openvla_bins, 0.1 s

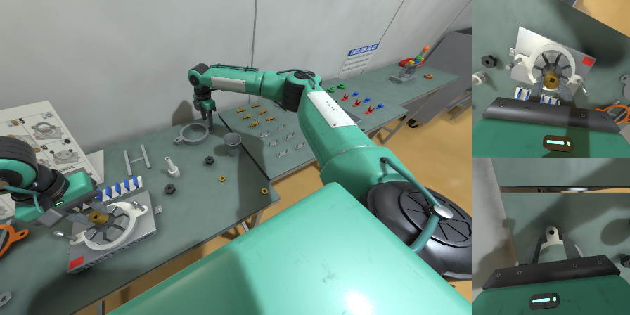R -140 -179 762, -1 63 77, 62 61 -49, 46. L -368 146 405, 0 64 76, -78 48 -41, 31. Base. Camera 524, 0 -64 -77

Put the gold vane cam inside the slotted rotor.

128 128 128 128 128 128 106 128 128 128 128 128 128 0 128 128 128
